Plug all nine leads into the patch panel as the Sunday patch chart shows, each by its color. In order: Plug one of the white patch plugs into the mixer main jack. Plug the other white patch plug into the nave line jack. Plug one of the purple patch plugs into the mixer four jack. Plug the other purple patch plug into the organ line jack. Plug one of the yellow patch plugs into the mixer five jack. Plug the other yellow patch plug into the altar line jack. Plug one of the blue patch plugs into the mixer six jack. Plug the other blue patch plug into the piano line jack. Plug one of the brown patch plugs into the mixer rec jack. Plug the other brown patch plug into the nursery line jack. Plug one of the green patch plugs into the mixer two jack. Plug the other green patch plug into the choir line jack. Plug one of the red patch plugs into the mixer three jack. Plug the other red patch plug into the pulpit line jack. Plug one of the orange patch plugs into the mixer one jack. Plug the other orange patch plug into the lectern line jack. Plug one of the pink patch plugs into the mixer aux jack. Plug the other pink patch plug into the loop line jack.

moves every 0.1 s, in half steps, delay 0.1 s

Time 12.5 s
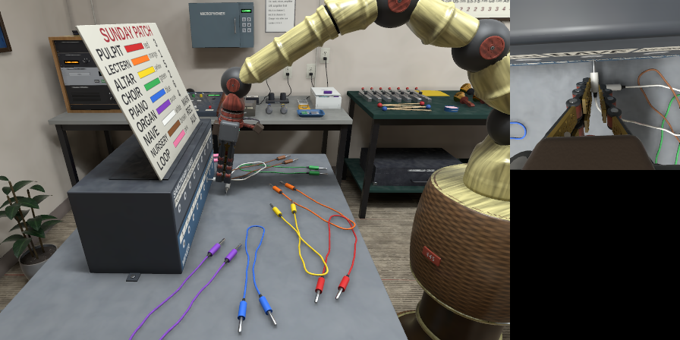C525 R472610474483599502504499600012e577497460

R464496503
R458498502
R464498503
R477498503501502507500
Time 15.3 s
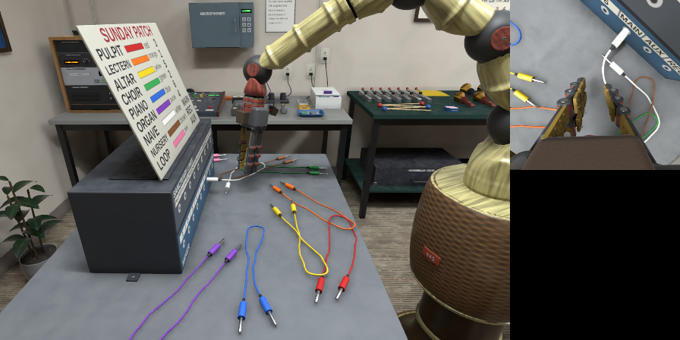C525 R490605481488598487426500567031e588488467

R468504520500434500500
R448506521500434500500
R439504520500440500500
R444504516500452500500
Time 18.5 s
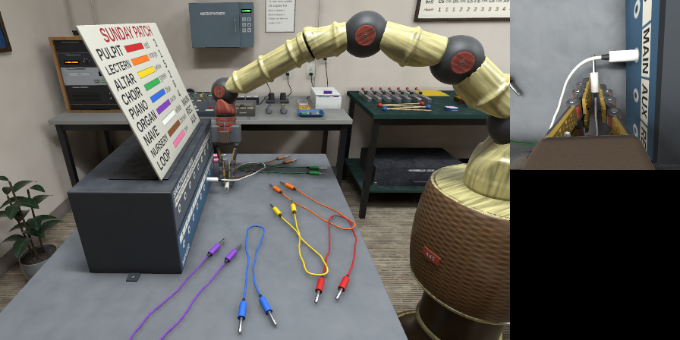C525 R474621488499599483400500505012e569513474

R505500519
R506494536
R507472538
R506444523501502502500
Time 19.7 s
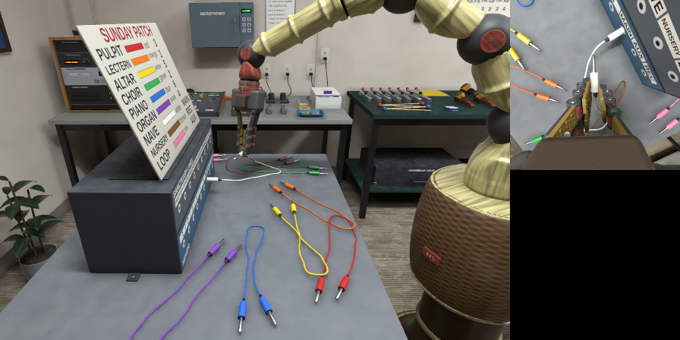C525 R491593491488598486420499560012e592483470

R511468459500574497500
R504472453499574498500
R499476450499572498500
R491478453500570500500
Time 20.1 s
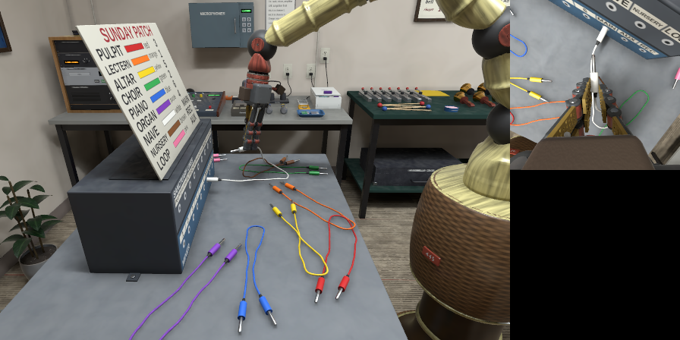C525 R492587482484598494462500593012e598478463

R469488461500560500500
R448498470500548500500
R441508483500528500500
R448512495
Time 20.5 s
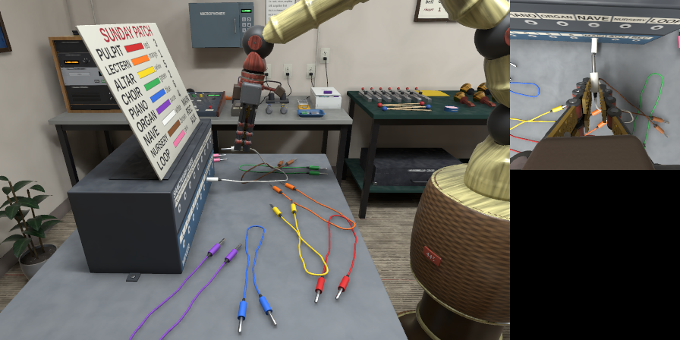C525 R484586474483599501502499600012e592482459

R473506501498502501500
hold
hold
hold
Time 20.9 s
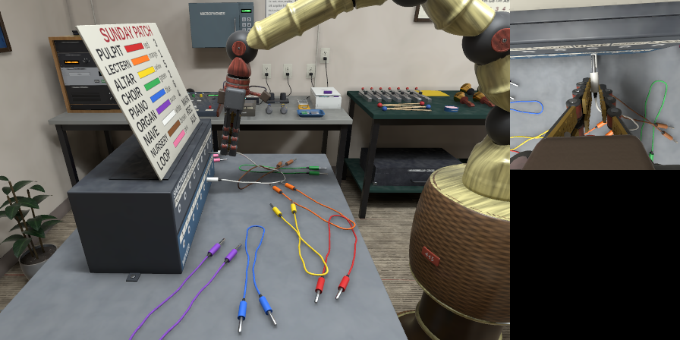C525 R478588474483599501504500600012e589484459

hold
hold
R496496498501502502500
R490494497
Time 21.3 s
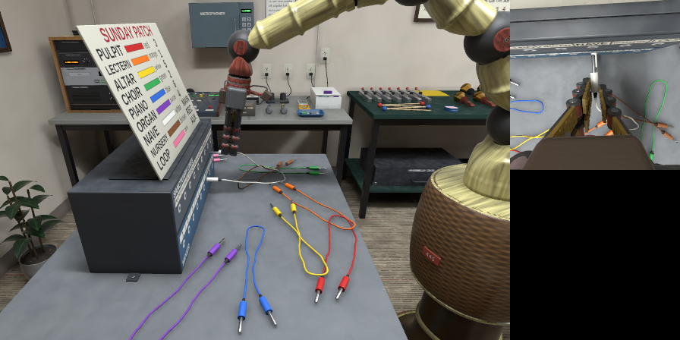C525 R478588474483599501504500600012e589484459

R488494497
R486496498503500500500
R482496499
R477494500
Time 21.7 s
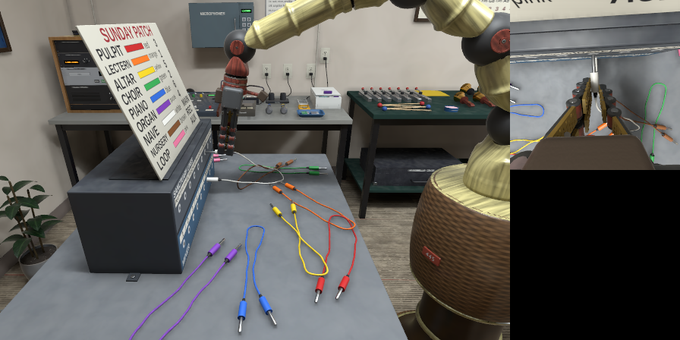C525 R475588474482598502505499600012e586486459

R473496501
R468496502
R466496502500500503500
R463494501
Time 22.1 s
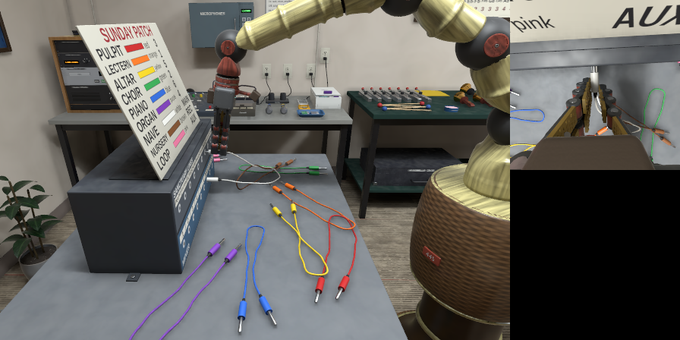C525 R470588474484599502504499600012e580491459

R467494500
R472494499
R480494500
R487494500
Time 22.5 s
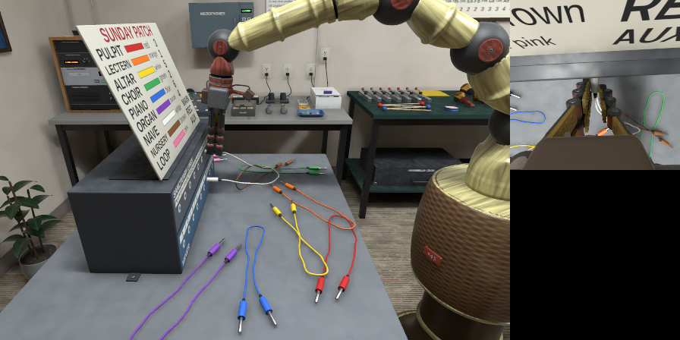C525 R468588474486599502504498600012e577495459

R494494499
R497494500
R497494500
R497494500
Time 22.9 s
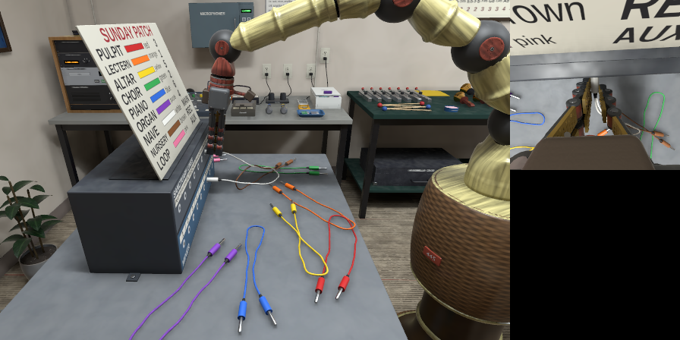C525 R468588474484599502504499600012e579492459

hold
hold
R497494500501500504510
R497494500501500504506
hold
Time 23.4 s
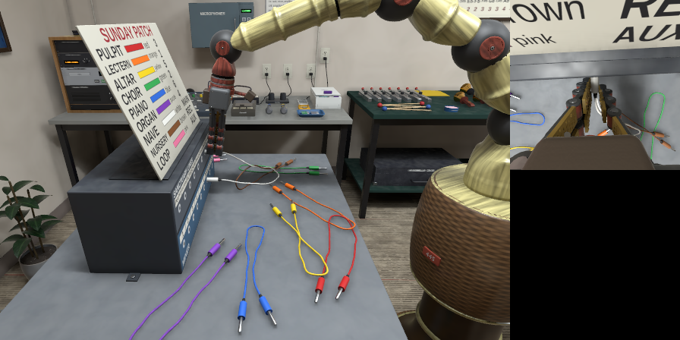C525 R468588474484599502504498600012e580492459

hold
hold
hold
hold
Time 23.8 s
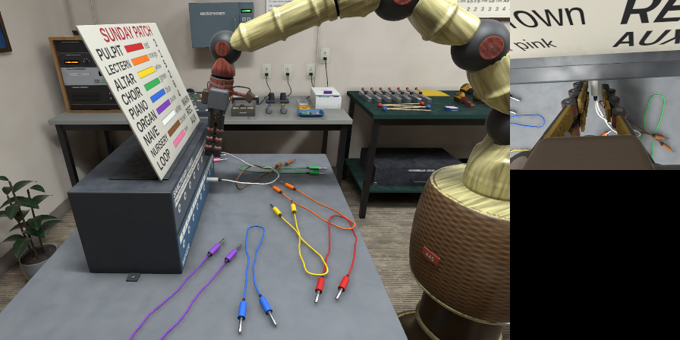C525 R467588474482598502504498600019e581491459

hold
R506482498
R512458496500502500500
R519450472498516501513
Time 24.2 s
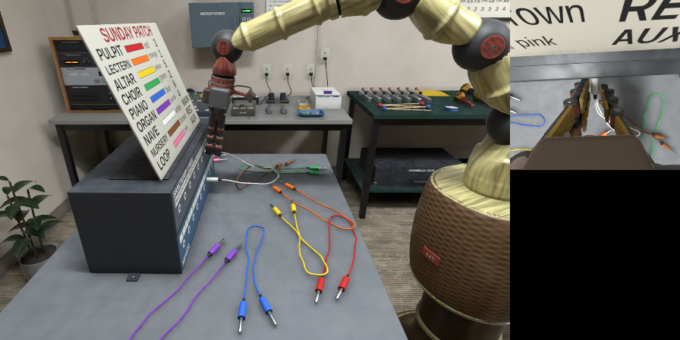C525 R468586474482598502504498600018e582489459

R526472436497540500500
R529500404497560500500
R526516391497570500500
R526522391496572501500
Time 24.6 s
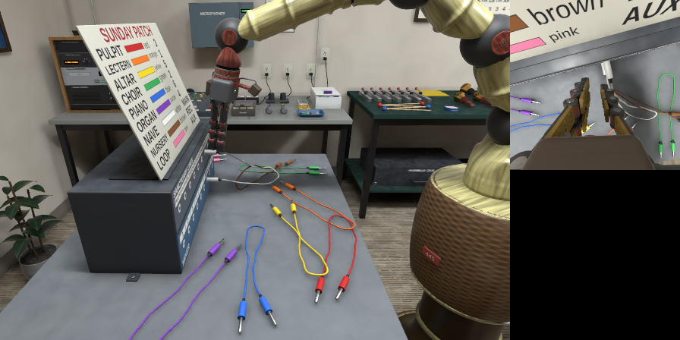C525 R473582460482598506536501593019e586485450

R527522395496572501500
R527518395497572502500
R527520392497572502500
R526522391497572502500
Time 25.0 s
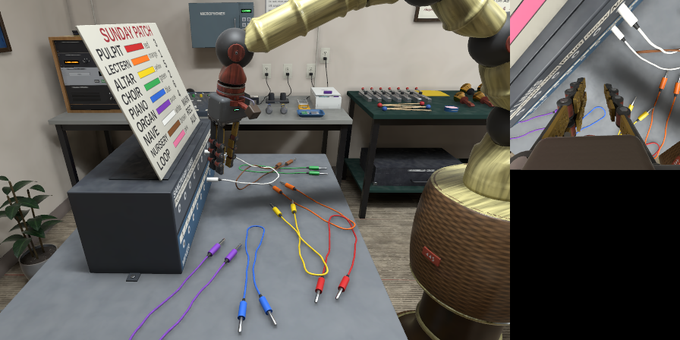C525 R478587438486598512578504563031e587485438

R523524393497574502500
R514528398498574504500
R505532402499574506500
R491542413499574506500
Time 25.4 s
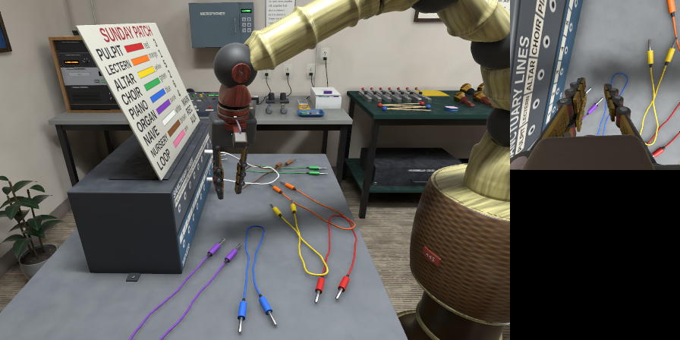C525 R481593415491598517599507514031e584491426

R470554429498572504500
R457558455498560504500
R452550481500540503500
R464530500500522503500
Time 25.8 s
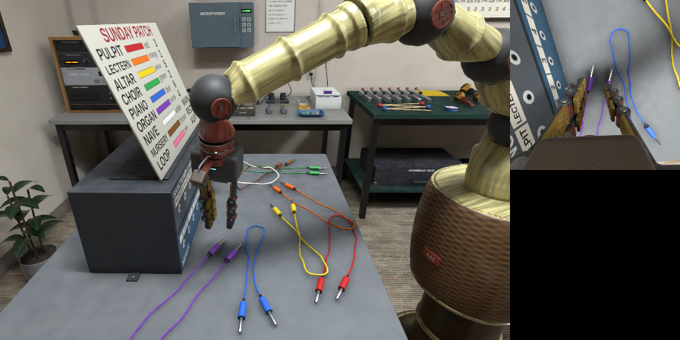C525 R474605401497598521594510467031e572509418

R484510505
hold
hold
hold
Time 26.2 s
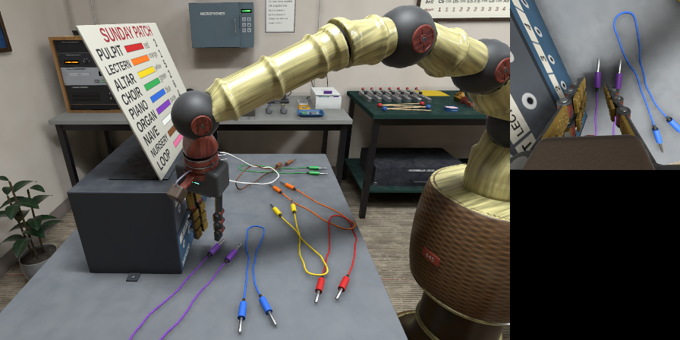C525 R471607401497598521592510462031e570511418

hold
hold
R501498507
hold
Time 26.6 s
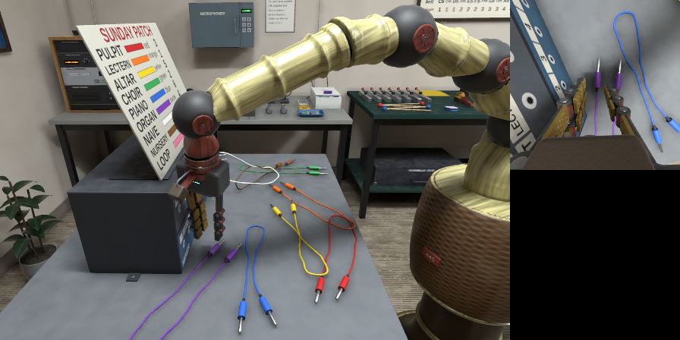C525 R471608401497598521592510462031e570511418

hold
hold
hold
R503516500
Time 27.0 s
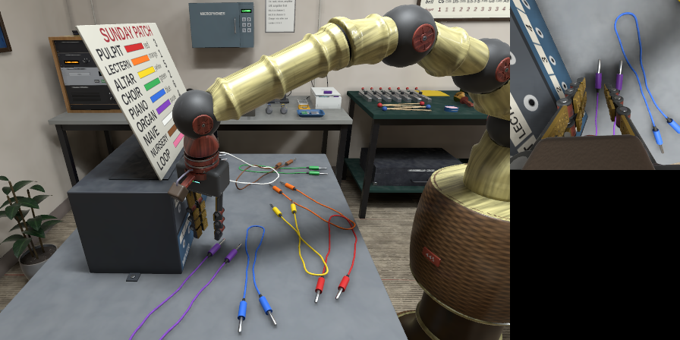C525 R471608402497598521592511462032e570511419

R503536498500498500500
R503548498
R503544498498498501500
R503538500
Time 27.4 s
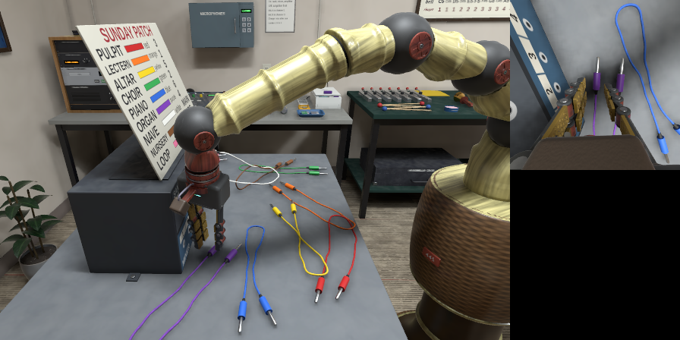C525 R471617401497598520592510463032e568515418

R504528502
R502512503
R502502503
R502502503500500500468
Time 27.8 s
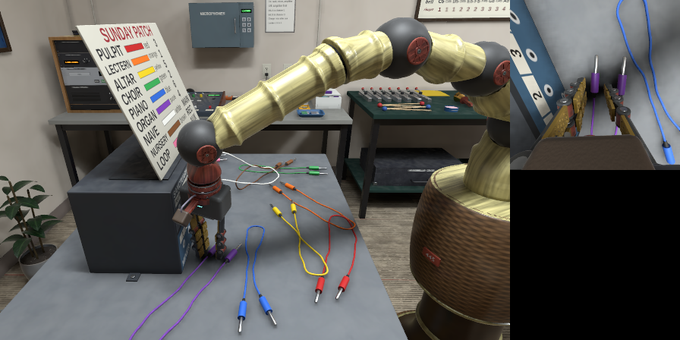C525 R471621401497598520592511463031e568517417

hold
hold
hold
R500502503
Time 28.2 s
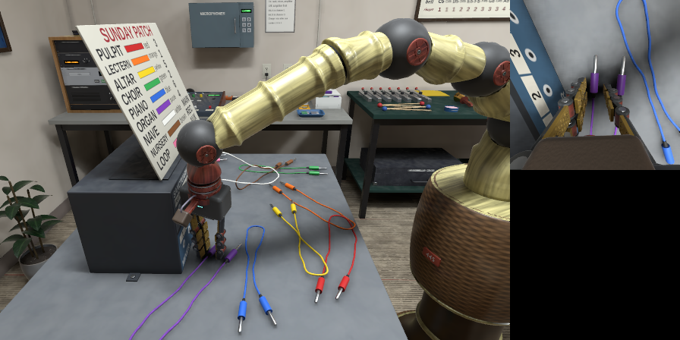C525 R471621401497598520592510463022e568517417

hold
hold
hold
hold
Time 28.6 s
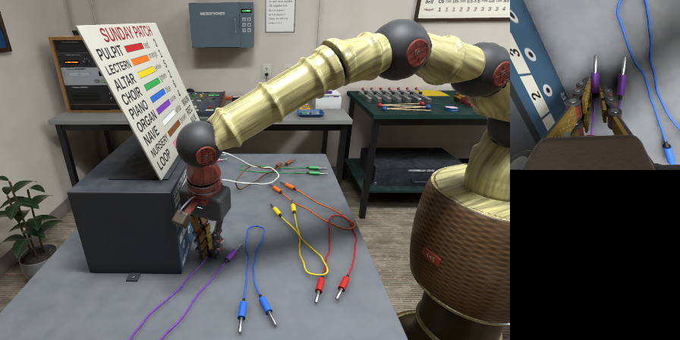C525 R471621401497598520592510463013e568517417

hold
hold
hold
R507472502500496500500
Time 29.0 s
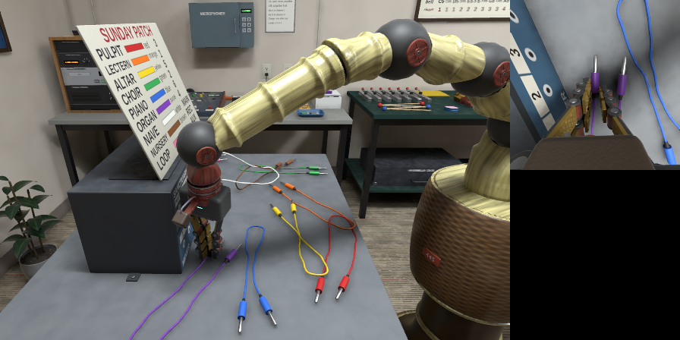C525 R471621401497598520592510463012e568517417

R517448502499488498500
R540436502499466498500
R566448504498444497500
R573454509498432497500
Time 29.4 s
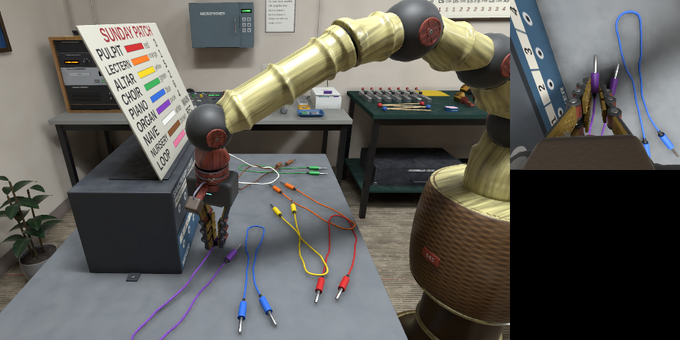C525 R478612401493598518599510486012e576503419

R565456515499430496500
R550454525501428494500
R536452533501428494500
R522446544501430494500
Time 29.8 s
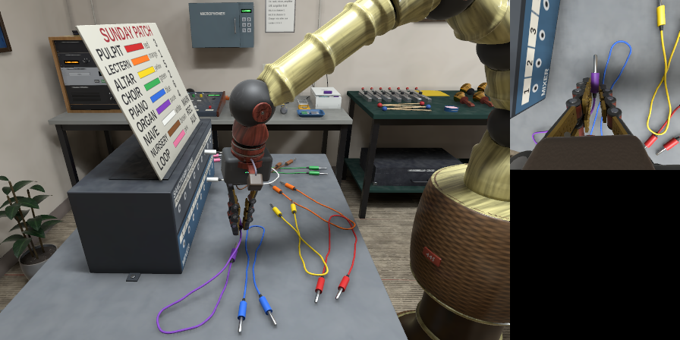C525 R489602405487598513592507538012e589488425

R513446556501430494500
R504458560502428496500
R501474563502428496500
R501500563503430498500
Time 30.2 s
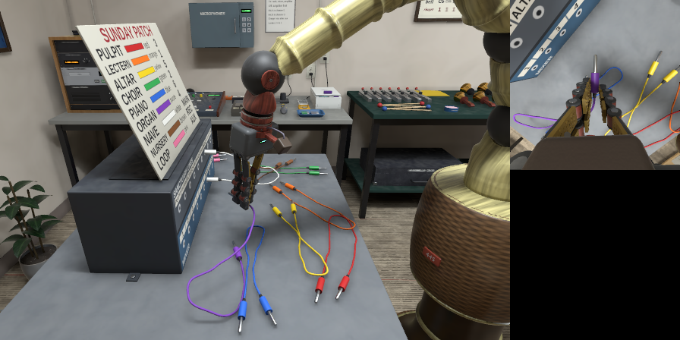C525 R491594417485599507562504579012e594481433

R499520564503430498500
R499540564503428498500
R491550560503432500500
R473552549503446500500
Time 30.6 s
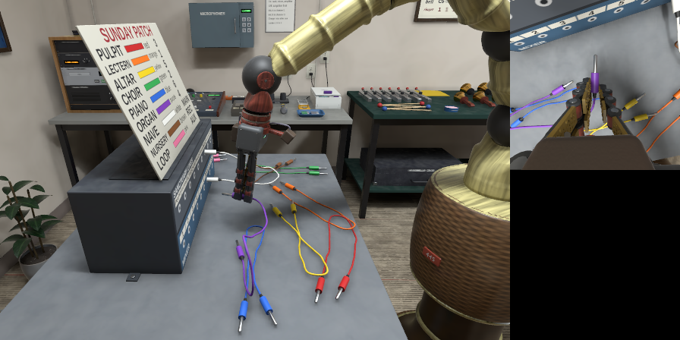C525 R489602430484599501515501599012e592483440

R454544536503462500500
R445530520503478500500
R451518508
R473504501
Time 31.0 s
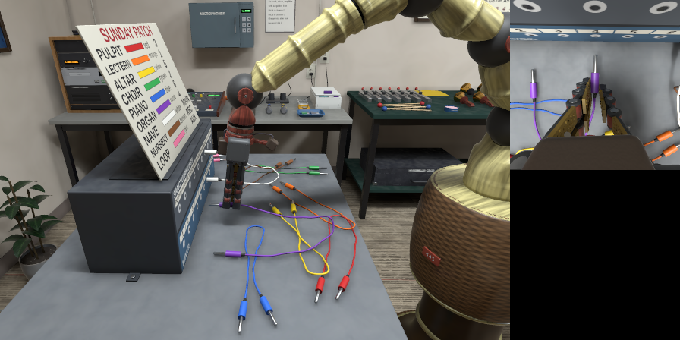C525 R479610435485599500497500600012e582492442

hold
hold
hold
hold
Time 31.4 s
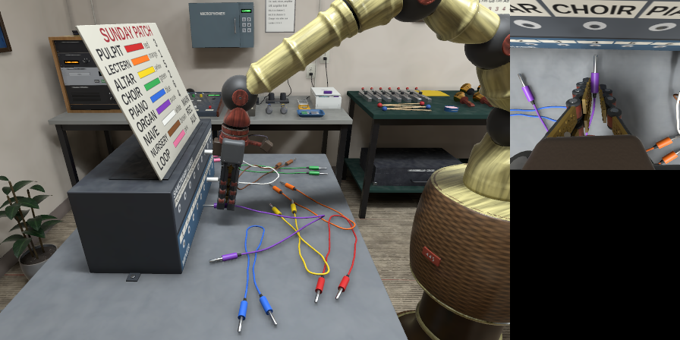C525 R478610435484599500497500600012e582492442

hold
R502496499
R503494498
hold
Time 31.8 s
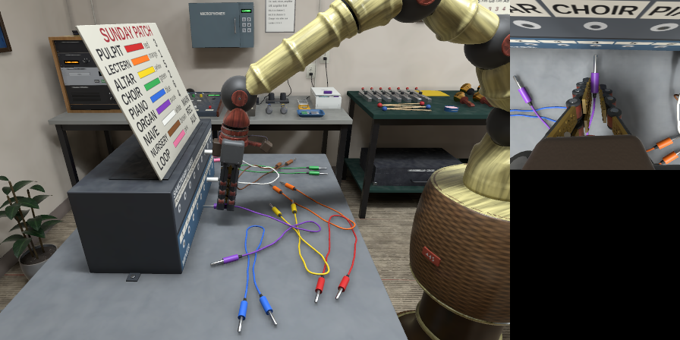C525 R478610435484599500497500600012e582492442

hold
hold
R493500501500498503500
R484500502
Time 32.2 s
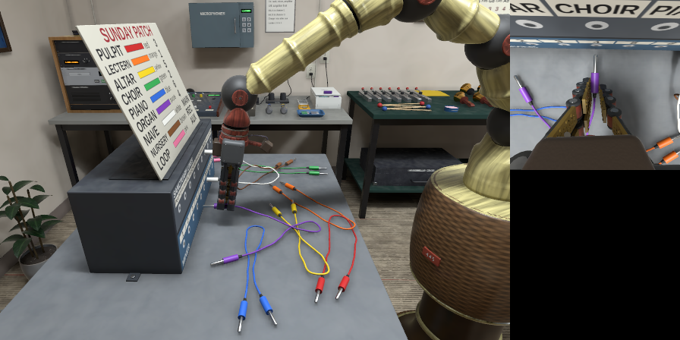C525 R477610435484599500497500600012e582492442

R484500502
R483496501
R480496500
R476494501
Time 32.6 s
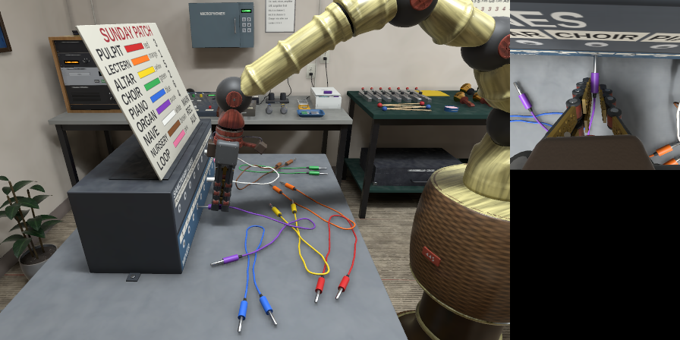C525 R473610435484599500496500600013e579495442

R473498501
R470498501
R466496502
R459496499
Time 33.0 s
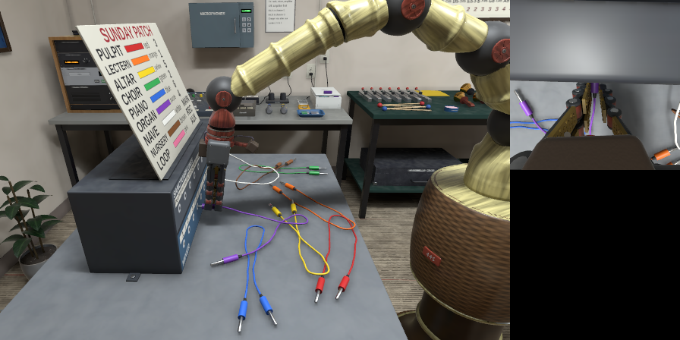C525 R468610436485599500497500600012e574500442

R462496500
R470496501
R479496499
R489496499
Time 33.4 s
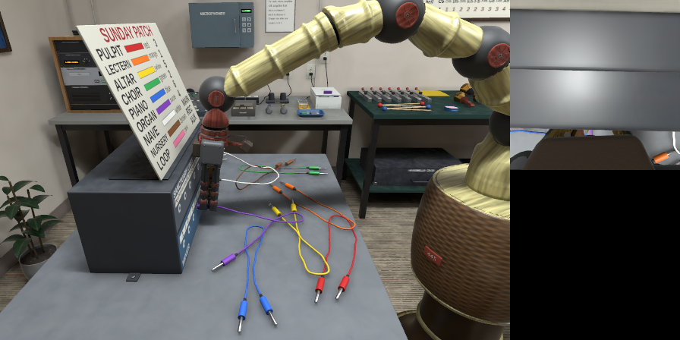C525 R466610436487599500497499600012e572503442

R494496499
R497496500
R497496500
hold
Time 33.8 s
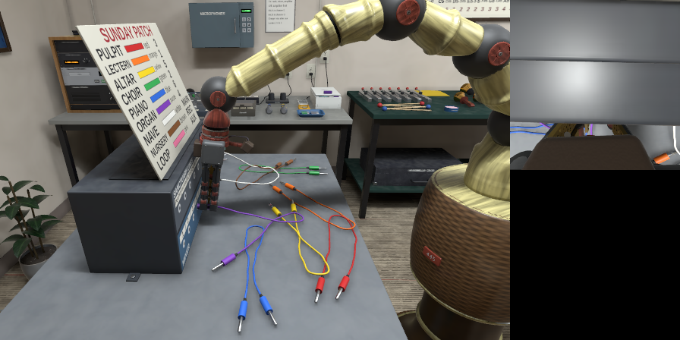C525 R467611436485599500497500600012e573501442

hold
R497496500501498504510
R497496500501498504506
hold
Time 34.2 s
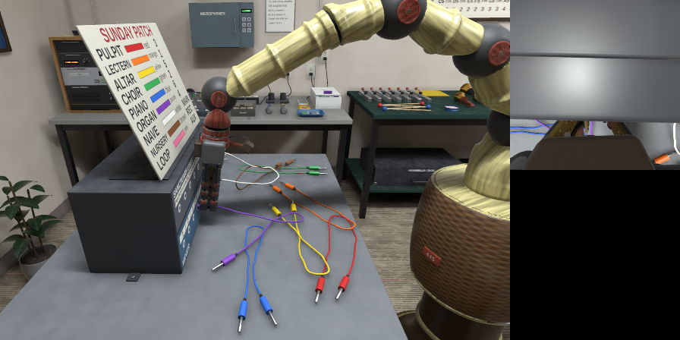C525 R467611436484599500497499600012e574501442

hold
hold
hold
R509480498
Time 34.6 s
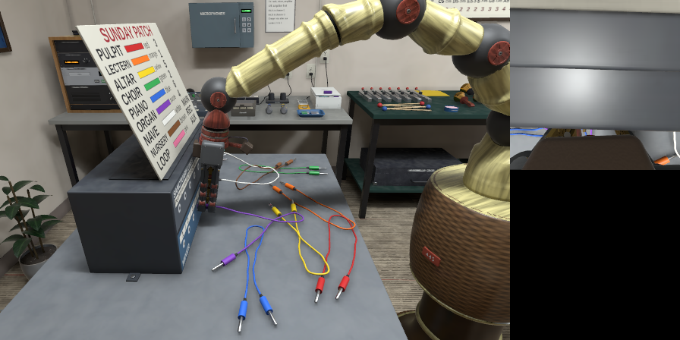C525 R466611435483599500496499600019e574500442

R516454498
R523448477499486498513
R534470443499466496500
R540494412501450494500
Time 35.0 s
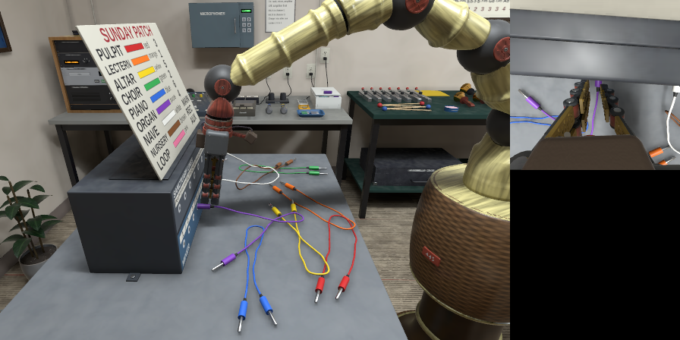C525 R470603430484599498485500599019e578495440

R542508398501442494500
R543510395501440494500
R545512399502440493500
R541510409503446495500
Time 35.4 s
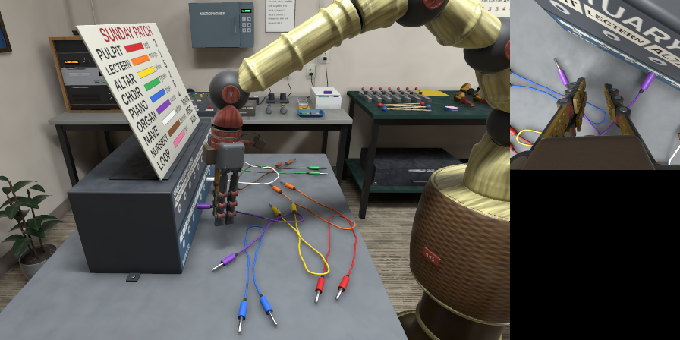C525 R479606409490599494445499583032e580494432

R532508427502456496500
R521504453500470497500
R510500480499486498500
hold
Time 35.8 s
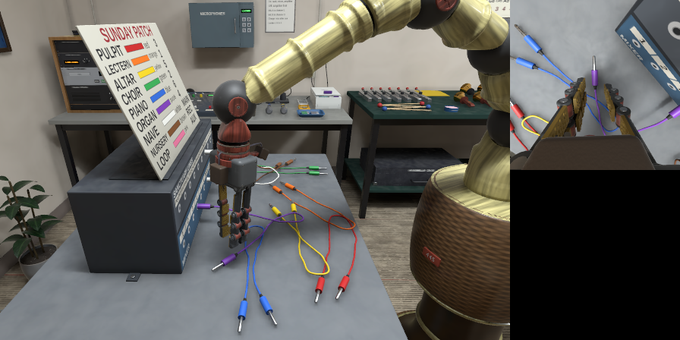C525 R483608397494600494427499568032e581495426

hold
R502496503
hold
hold
R504494505
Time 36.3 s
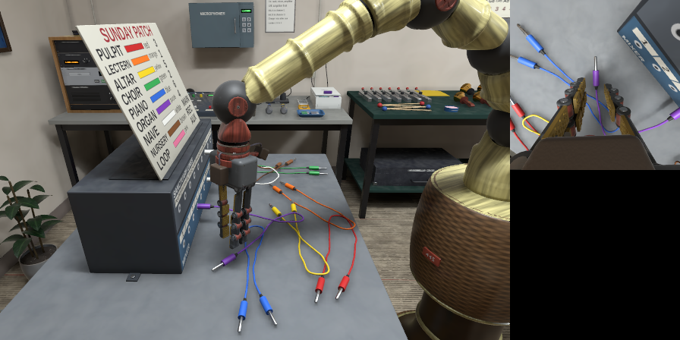C525 R483608397494600494427500568032e581495426

hold
hold
hold
R502518503500502500500
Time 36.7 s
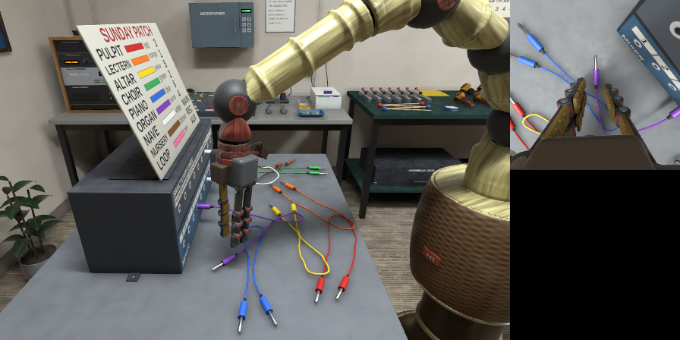C525 R484607398494600494427500568032e581495427

R501538504
R502550506500502500500
R499546506500502500500
R502540506500502500500
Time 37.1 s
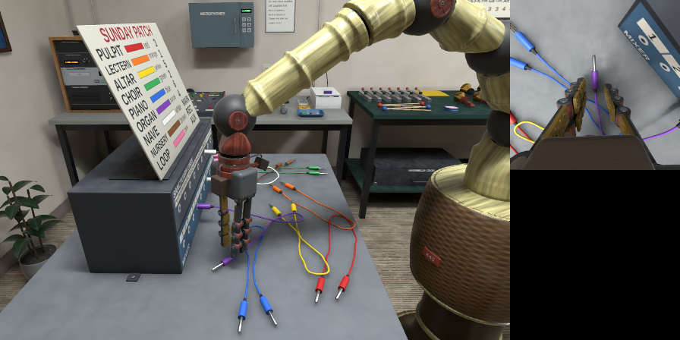C525 R483617398494600494428500570032e578499426

R502530503
R501512502
hold
hold
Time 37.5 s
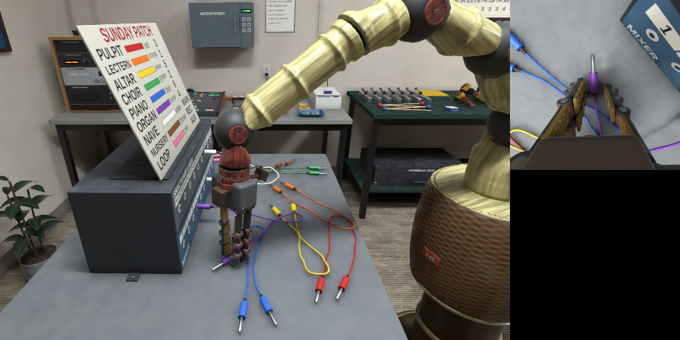C525 R483621399494600494428500570032e577501426

R501500502500500500468
hold
hold
hold
